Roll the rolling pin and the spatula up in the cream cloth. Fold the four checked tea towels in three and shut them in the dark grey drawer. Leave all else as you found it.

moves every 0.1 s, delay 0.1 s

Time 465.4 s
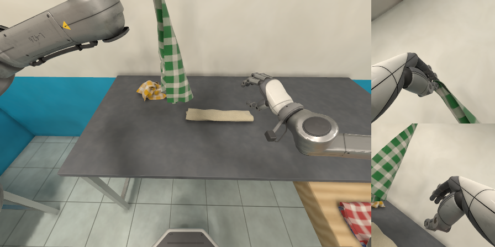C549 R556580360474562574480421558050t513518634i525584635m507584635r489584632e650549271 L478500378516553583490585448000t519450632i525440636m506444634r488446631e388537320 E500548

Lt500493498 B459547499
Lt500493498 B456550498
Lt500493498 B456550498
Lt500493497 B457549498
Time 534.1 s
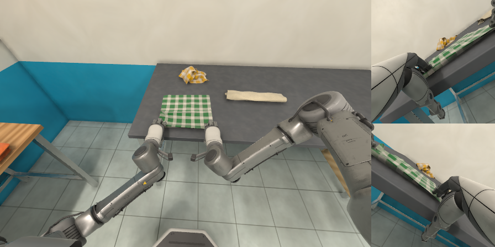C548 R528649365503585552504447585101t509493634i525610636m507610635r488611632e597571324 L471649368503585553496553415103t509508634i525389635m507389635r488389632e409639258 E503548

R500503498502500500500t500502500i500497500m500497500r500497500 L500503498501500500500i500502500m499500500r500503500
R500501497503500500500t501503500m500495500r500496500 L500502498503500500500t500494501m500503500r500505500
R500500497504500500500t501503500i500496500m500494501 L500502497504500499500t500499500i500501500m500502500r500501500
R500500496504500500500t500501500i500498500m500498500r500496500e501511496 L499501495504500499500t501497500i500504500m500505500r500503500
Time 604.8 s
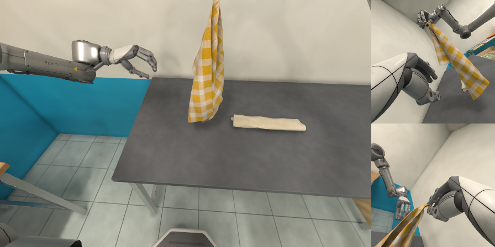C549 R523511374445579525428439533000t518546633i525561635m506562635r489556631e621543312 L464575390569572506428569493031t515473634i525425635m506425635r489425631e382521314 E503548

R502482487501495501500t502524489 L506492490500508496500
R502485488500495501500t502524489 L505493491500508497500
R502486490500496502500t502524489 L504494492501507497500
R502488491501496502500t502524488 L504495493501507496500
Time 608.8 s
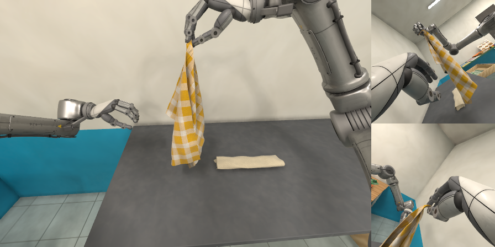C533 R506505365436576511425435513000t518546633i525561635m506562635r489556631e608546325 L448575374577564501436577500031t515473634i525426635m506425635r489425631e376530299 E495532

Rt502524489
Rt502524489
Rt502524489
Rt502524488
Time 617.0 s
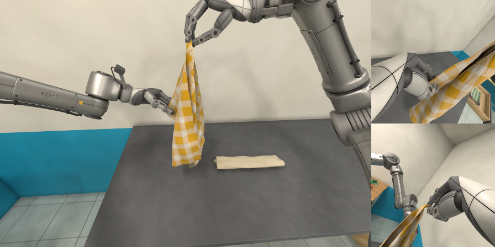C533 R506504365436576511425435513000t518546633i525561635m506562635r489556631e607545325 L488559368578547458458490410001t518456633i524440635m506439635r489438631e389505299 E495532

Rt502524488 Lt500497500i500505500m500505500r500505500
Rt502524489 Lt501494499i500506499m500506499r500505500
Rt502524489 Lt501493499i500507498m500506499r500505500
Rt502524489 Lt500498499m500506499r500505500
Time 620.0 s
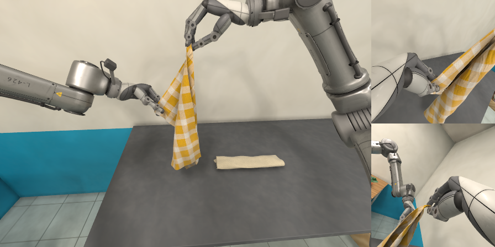C533 R506507366438577512424437514000t518546633i525561635m506562635r489556631e608545325 L479556368573564476471496404000t517456635i528446636m505444636r489449631e389492288 E495532

R500504501500501499500t502524489 L484495497505496507500t504469486
R500504501500501499500t502524489 L485494497505496507500t504469486
R500504502t502524489 L486493498505495507500t504469486
R500504502500501499500t502524488 L487493497506495507500t504469486
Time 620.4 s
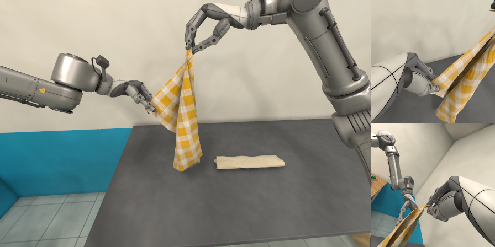C533 R506509367439578513423438515000t518546633i525561635m506562635r489556631e609546324 L472555368567573486478501402000t517456635i528446636m505445636r489449631e387488282 E495532

R500504501499502499500t502524488 L487493497506495507500t504469486
R500503500t502524488 L487492497506495508500t504469486
R499503501500501499500t502524489 L487490498506495508500t504469486
R500504501t502524489 L488488498506495508500t504469486
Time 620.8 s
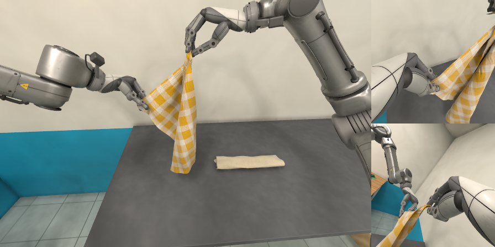C533 R506511369440579513423439518000t518546633i525561635m506562635r489556631e609547324 L466552368560580498485508401000t517456635i528446636m505445636r489449631e386484275 E495532

R500504501500501499500t502524489 L487488498506494508500t504469486
R500504501t502524489 L487488497506494508500t504469486e500492487
R499504501500501499500t502524488 L488488496506495508500t504469486e496497489
R499504501t502524488 L489489496506495508500t504469486e493501491
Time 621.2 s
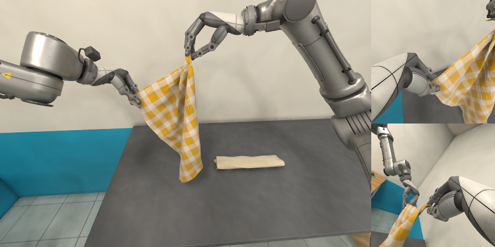C533 R506514370441580514422440519000t518546633i525561635m506562635r489556631e609547324 L460547368550586510492516402000t517456635i528446636m505445636r489449631e386479268 E495532

R499504502500501499500t502524488 L490487498506494508500t504469486e492503494
R500504502500502499500t502524489 L491487498506494508500t504469486e492505495
R500504501t502524489 L492487498506495508500t504469486e493506497
R500504501t502524489 L493486498506495508500t504469486e494505498
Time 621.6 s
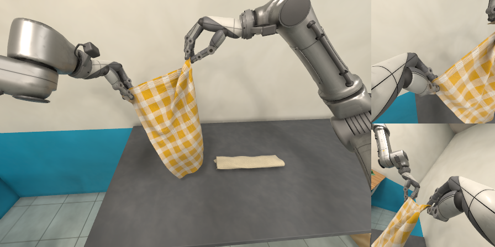C533 R506516371443581515422441520000t518546633i525561635m506562635r489556631e609548324 L455542368538590522498524403000t517456635i528446636m505445636r489449631e382480264 E495532

R500503501500501499500t502524489 L495485498506494508500t504469486e495504500
R500504502t502524488 L495484498506494507500t504469486e496504501
R500505502500501499500t502524488 L495483498506495507500t504469486e497503502
R500505502t502524489 L496482499506495508500t504469486e499502503
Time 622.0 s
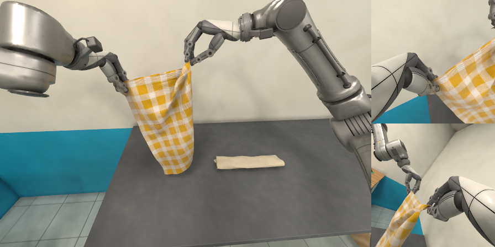C533 R506518373444581515422442521000t518546633i525561635m506562635r489556631e609549324 L452536368526591533503533406000t517456635i528446636m505445636r489449631e380482262 E495532

R500505501500502499500t502524489 L496482499507495508500t504469486e500502504
R500505502t502524489 L496482499507495508500t504469486e500503504
R500504502t502524489 L496483498506494508500t504469486e501503506
R500504501500501499500t502524488 L497485498506494507500t504469486e502502508
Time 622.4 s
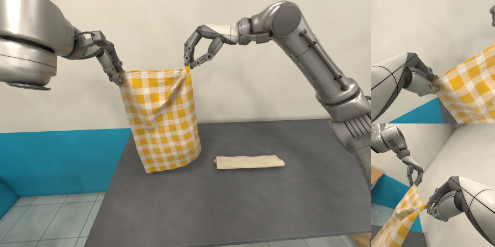C533 R505521374445582516421443523000t518546633i525561635m506562635r489556631e610549324 L449529368512590543506542410000t517456635i528446636m505445636r489449631e379483262 E495532

R500504501t502524488 L499486499506495507500t504469486e505498507
R500503500500501499500t502524488 L499489499506495508500t504469486
R500502500t502524489 L499491498506495508500t504469486
R500500499500501500500t502524489 L500494498504496505500t504469486
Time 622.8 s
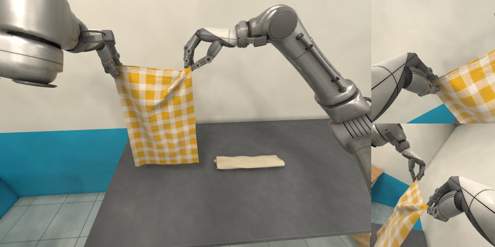C533 R505522375446583517421444524000t518546633i525561635m506562635r489556631e610550324 L447523369498586551508551414000t517456635i528446636m505445636r489449631e380483264 E495532

R500499499t502524489 Lt504469486
Rt502524488 Lt504469486
Rt502524488 Lt504469486
Rt502524488 Lt504469486
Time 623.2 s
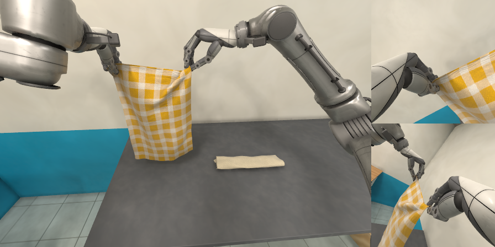C533 R505523375446583517421444525000t518546633i525562635m506562635r489556631e610550324 L447523369495585553508553416000t517456635i528446636m505445636r489449631e382481265 E495532

Rt502524489 Lt504469486
Rt502524489 Lt504469486
Rt502524489 Lt504469486
Rt502524489 Lt504469486
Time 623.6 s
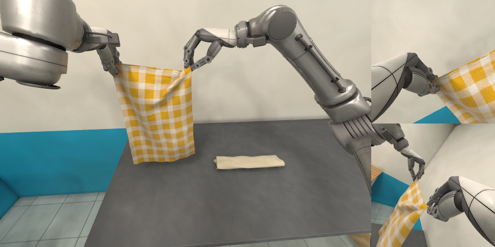C533 R505523375446583517421444525000t518546633i525562636m506562635r489556631e610550324 L447523369495585553508553416000t517456635i528446636m505445636r489449631e382481265 E495532

Rt502524488 Lt504469486
Rt502524488 Lt504469486
Rt502524488 Lt504469486
Rt502524489 Lt504469486
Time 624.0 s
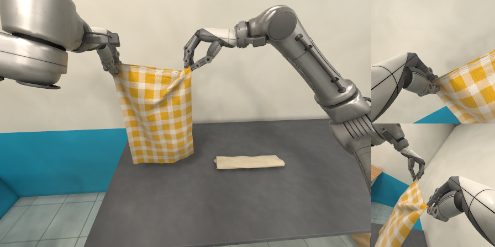C533 R505523375446583517421444525000t518546633i525562635m506562635r489556631e610550324 L447523369495585553508553416000t517456635i528446636m505445636r489449631e382481265 E495532

Rt502524489 Lt504469486
Rt502524489 Lt504469486
Rt502524488 Lt504469486
Rt502524488 Lt504469486
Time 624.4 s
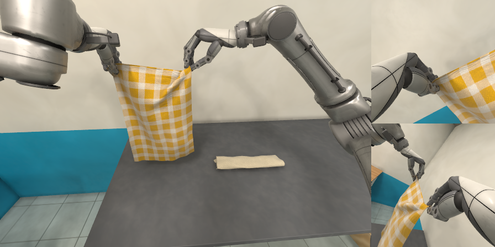C533 R505523375446583517421444525000t518546633i525562636m506562635r489556631e610550324 L447523369495585553508553416000t517456635i528446636m505445636r489449631e382481265 E495532

Rt502524488 Lt504469486
Rt502524489 Lt504469486
Rt502524489 Lt504469486
Rt502524489 Lt504469486
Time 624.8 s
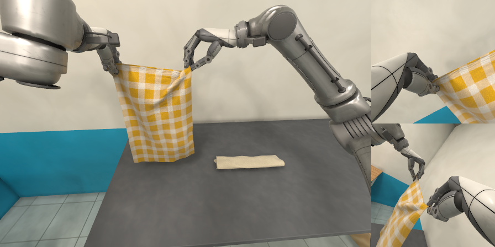C533 R505523375446583517421444525000t518546633i525562636m506562635r489556631e610550324 L447523369495585553508553416000t517456635i528446636m505445636r489449631e382481265 E495532

Rt502524489 Lt504469486
Rt502524488 Lt504469486
Rt502524488 Lt504469486
Rt502524488 Lt504469486
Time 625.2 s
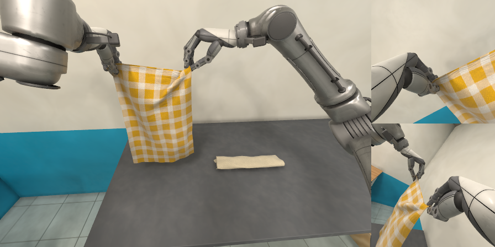C533 R505523375446583517421444525000t518546633i525562636m506562635r489556631e610550324 L447523369495585553508553416000t517456635i528446636m505445636r489449631e382481265 E495532

Rt502524489 Lt504469486
Rt502524489 Lt504469486
Rt502524489 Lt504469486
Rt502524488 Lt504469486
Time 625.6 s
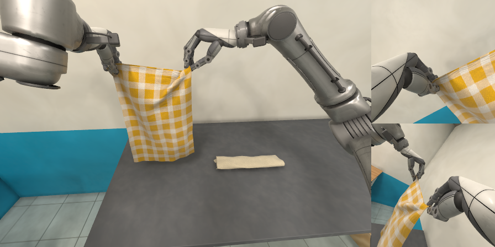C533 R505523375446583517421444525000t518546633i525562636m506562635r489556631e610550324 L447523369495585553508553416000t517456635i528446636m505445636r489449631e382481265 E495532

Rt502524488 Lt504469486
Rt502524488 Lt504469486
Rt502524489 L500499499t504469486
R500499500t502524489 L500499500t504469486 B499500500
R500499501t502524489 L500499501t504469486 B497500500
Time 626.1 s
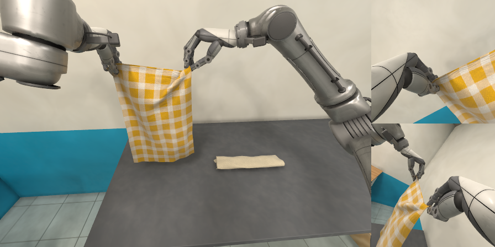C533 R505523375446583517421444525000t518546633i525562636m506562635r489556631e610550324 L447523369495585553508553416000t517456635i528446636m505445636r489449631e382481265 E495532

R501499502t502524488 L500499502t504469486 B496501500
R501499502t502524488 L500499502t504469486 B495501500
R500499504t502524488 L500499504t504469486 B494501500
R500499506t502524489 L500500506t504469486 B493501500
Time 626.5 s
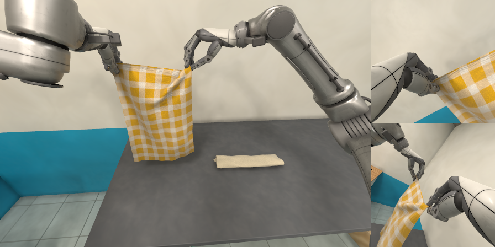C533 R505523377446583517421444525000t518546633i525562636m506562635r489556631e609550325 L447523371495585553508553416000t517456635i528446636m505445636r489449631e382481266 E495532

R501499507t502524489 L501499507t504469486 B493501500
R501499507t502524489 L501499508t504469486 B491501500
R501499508t502524489 L501499508t504469486 B490502500
R502499508t502524488 L501498508t504469486 B489502500
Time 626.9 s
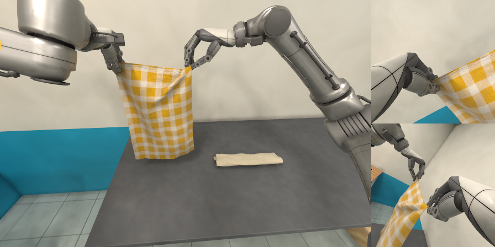C533 R506523380446583517421444525000t518546633i525562636m506562635r489556631e607550326 L448523374495585552508553415000t517456635i528446636m505445636r489449631e384481268 E495532

R501498509t502524488 L501498509t504469486 B489502500
R501498511t502524488 L501499511t504469486 B488502500
R502499512t502524489 L501499512t504469486e507500510 B487502500
R501500513t502524489 L501500512t504469486e507500510 B486502500
